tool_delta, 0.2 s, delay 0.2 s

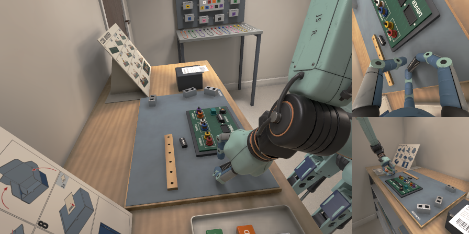R 83 374 384, -30 78 55, 38 63 -67, 28, tips 0 -17 143, 24 9 145, -23 8 145. Base. Camera 417, -5 52 85, 100 9 0

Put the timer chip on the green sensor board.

R500505499545500501485t500500500i487498496m513498496 B500500500
